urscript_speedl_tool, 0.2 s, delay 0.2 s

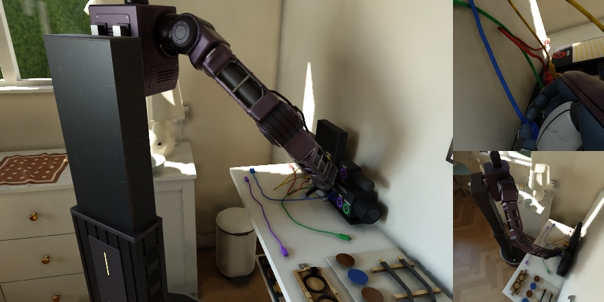R 336 555 907, 46 87 15, -19 -7 98, 0, tips 15 31 91, 16 46 92, 5 37 56, -8 35 50, -18 34 45. Base. Camera 592, 0 39 92, 100 -1 0

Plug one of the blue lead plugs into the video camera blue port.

speedl(in_tool([-0.004, -0.001, 0.003, 0.00, 0.00, 0.00]), a=5)
rq_move(255)
set_thumb([0.000, 0.000, 0.000])
set_index([-0.003, -0.003, -0.005])
set_middle([0.000, 0.000, 0.000])
set_ring([0.000, 0.000, 0.000])
set_little([0.000, 0.000, 0.000])
set_base([0.000, 0.000, 0.00])
